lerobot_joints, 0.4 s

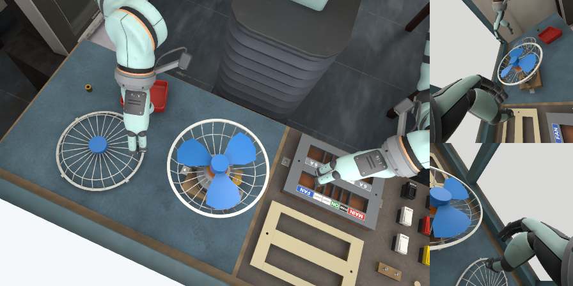R joints 43 41 -30 105 69 -96 60, 534 -176 212, 0 0 -100, 96 27 0, 45, tips 12 11 104, 20 68 105, 5 69 105. L joints 34 30 -5 110 96 -119 24, 475 183 244, 0 0 -100, -61 79 0, 21, tips 12 -23 104, 20 -56 106, 5 -56 105. Torso joints 299. Base. Camera 714 -15 756, -38 -5 -93, -38 92 11
{"right_j1.pos": 43.1, "right_j2.pos": 41.5, "right_j3.pos": -29.7, "right_j4.pos": 105.1, "right_j5.pos": 68.5, "right_j6.pos": -96.2, "right_j7.pos": 60.1, "right_grip.pos": 56, "right_thumb_x.pos": 12.4, "right_thumb_y.pos": 10.6, "right_thumb_z.pos": 104.3, "right_index_x.pos": 19.7, "right_index_y.pos": 68.0, "right_index_z.pos": 105.3, "right_middle_x.pos": 5.4, "right_middle_y.pos": 68.7, "right_middle_z.pos": 105.1, "left_j1.pos": 34.2, "left_j2.pos": 29.7, "left_j3.pos": -4.7, "left_j4.pos": 110.4, "left_j5.pos": 96.2, "left_j6.pos": -119.1, "left_j7.pos": 24.2, "left_grip.pos": 26, "left_thumb_x.pos": 12.1, "left_thumb_y.pos": -22.6, "left_thumb_z.pos": 104.3, "left_index_x.pos": 19.9, "left_index_y.pos": -56.2, "left_index_z.pos": 105.5, "left_middle_x.pos": 5.4, "left_middle_y.pos": -56.5, "left_middle_z.pos": 105.2, "t1.pos": 298.6, "forward.pos": 0.0, "left.pos": 0.0, "turn_left.pos": 0.0}

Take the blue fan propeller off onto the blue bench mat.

{"right_j1.pos": 49.4, "right_j2.pos": 31.7, "right_j3.pos": -37.1, "right_j4.pos": 103.2, "right_j5.pos": 67.1, "right_j6.pos": -97.7, "right_j7.pos": 60.6, "right_grip.pos": 57, "right_thumb_x.pos": 12.5, "right_thumb_y.pos": 9.8, "right_thumb_z.pos": 104.3, "right_index_x.pos": 19.7, "right_index_y.pos": 68.3, "right_index_z.pos": 105.3, "right_middle_x.pos": 5.4, "right_middle_y.pos": 69.0, "right_middle_z.pos": 105.0, "left_j1.pos": 34.2, "left_j2.pos": 29.7, "left_j3.pos": -4.6, "left_j4.pos": 110.5, "left_j5.pos": 96.2, "left_j6.pos": -119.1, "left_j7.pos": 24.2, "left_grip.pos": 27, "left_thumb_x.pos": 12.2, "left_thumb_y.pos": -22.2, "left_thumb_z.pos": 104.4, "left_index_x.pos": 19.9, "left_index_y.pos": -56.5, "left_index_z.pos": 105.6, "left_middle_x.pos": 5.5, "left_middle_y.pos": -56.7, "left_middle_z.pos": 105.3, "t1.pos": 298.6, "forward.pos": -0.1, "left.pos": 0.0, "turn_left.pos": 0.0}
